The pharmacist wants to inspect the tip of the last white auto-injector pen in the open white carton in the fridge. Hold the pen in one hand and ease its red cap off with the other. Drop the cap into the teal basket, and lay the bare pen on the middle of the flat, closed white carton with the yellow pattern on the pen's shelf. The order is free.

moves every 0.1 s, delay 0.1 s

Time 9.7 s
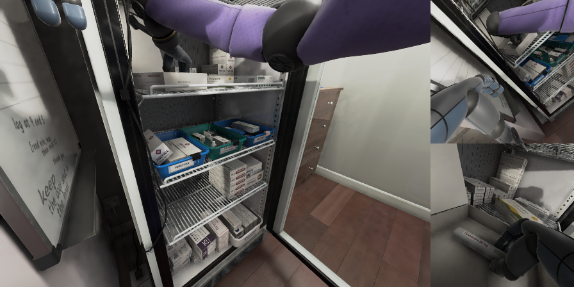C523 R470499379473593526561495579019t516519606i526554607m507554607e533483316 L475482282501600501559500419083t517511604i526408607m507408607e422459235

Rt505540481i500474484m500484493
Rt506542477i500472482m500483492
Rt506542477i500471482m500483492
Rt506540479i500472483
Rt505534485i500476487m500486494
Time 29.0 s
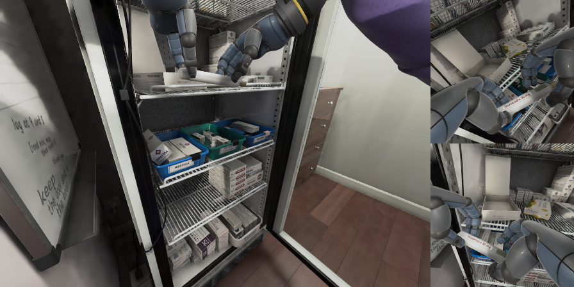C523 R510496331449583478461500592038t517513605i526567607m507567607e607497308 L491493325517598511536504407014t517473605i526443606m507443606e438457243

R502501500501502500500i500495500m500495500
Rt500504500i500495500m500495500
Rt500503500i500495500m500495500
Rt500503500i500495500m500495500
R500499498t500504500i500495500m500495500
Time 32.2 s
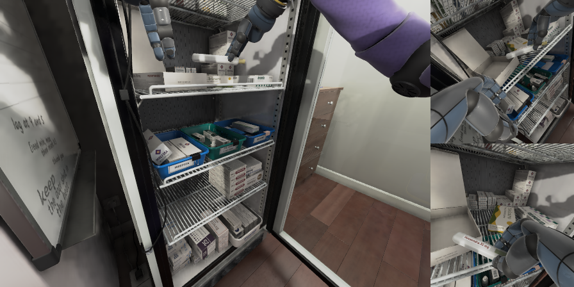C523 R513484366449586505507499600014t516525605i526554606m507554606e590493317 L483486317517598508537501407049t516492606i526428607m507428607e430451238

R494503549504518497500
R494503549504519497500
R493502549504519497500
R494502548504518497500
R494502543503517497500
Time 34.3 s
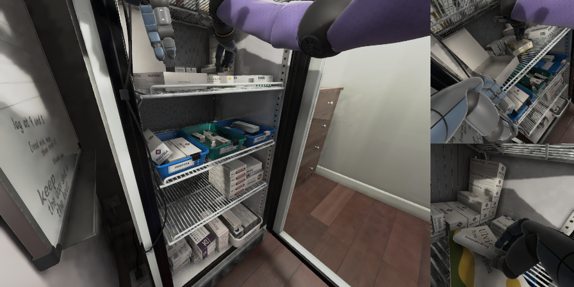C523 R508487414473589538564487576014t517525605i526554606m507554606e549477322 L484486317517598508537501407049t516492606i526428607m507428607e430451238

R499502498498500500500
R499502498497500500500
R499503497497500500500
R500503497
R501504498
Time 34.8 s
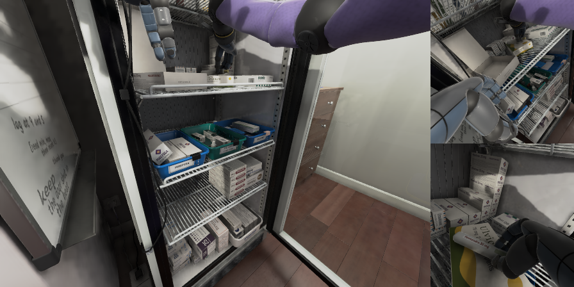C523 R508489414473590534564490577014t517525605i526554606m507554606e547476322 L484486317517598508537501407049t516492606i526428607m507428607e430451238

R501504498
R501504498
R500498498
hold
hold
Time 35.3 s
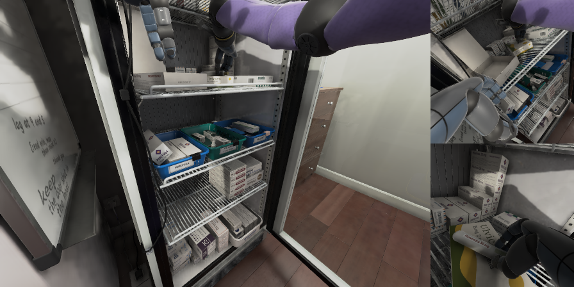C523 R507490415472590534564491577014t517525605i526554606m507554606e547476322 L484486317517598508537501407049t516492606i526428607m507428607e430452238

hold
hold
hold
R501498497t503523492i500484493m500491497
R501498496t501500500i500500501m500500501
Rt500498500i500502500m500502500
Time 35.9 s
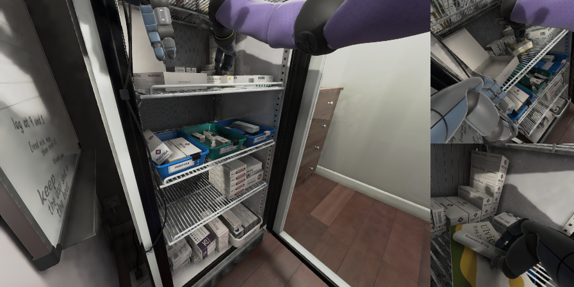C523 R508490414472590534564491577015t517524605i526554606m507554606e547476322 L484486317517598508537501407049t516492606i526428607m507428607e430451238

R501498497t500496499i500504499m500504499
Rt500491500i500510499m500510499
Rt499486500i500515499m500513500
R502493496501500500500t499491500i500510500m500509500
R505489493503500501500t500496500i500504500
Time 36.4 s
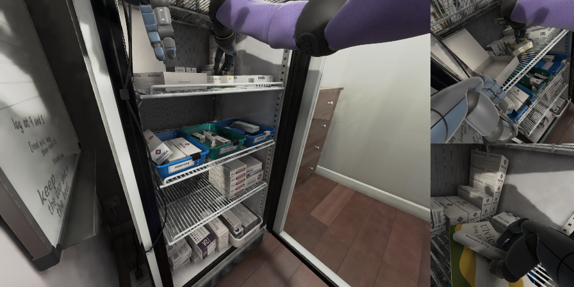C523 R508490414473590534564491577035t517515605i526565607m507565607e548477322 L484486317517598508537501407049t516492606i526428607m507428607e430451238

R510487486504500503500
R514487478503500506500
R519488469501499509500t500501500
R522490462499498510500
R525493457498496508500e545519496
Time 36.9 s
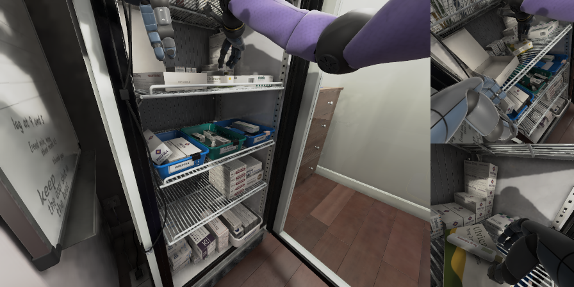C523 R514484405465586538564492577043t517511605i526569606m507569606e562485323 L484486317517598508537501407049t516492606i526428607m507428607e430451238

R527494455498493506500
R527495455498491504500
R526496457498490501500
R522497463498491499500
R516497472499493499500
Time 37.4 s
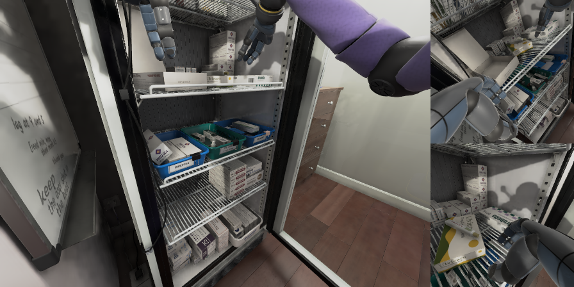C523 R527482382453583530554500584042t517511605i526569606m507569606e586493319 L484486317517598508537501407049t516492606i526428607m507428607e430451238

R509498483499496500500
hold
hold
hold
R500498498
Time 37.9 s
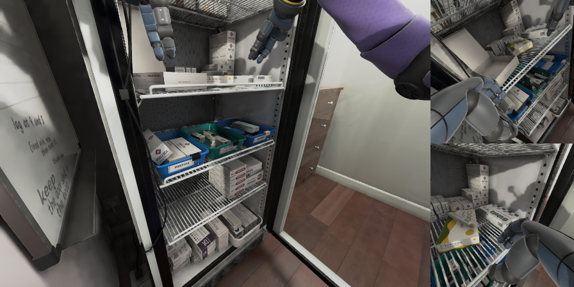C523 R532482375452584526548500588042t517511605i526569606m507569606e594494316 L483486317517598508537501407049t516492606i526428607m507428607e430452238

hold
hold
hold
hold
hold
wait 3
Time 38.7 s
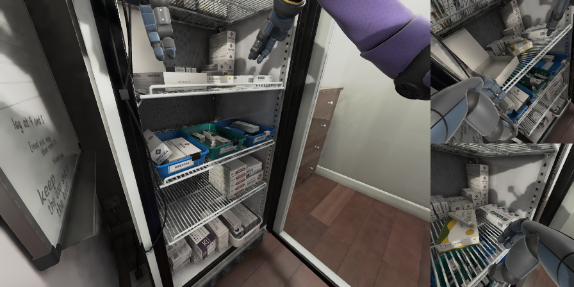C523 R532482375452584526548500588042t517511605i526569606m507569606e594494316 L484486317517598508537501407049t516492606i526428607m507428607e430451238

hold
hold
hold
hold
hold
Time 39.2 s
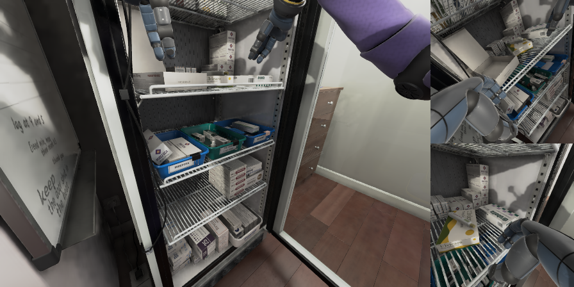C523 R532482375452584526548500588042t517511605i526569606m507569606e594494316 L484486317517598508537501407049t516492606i526428607m507428607e430451238

done
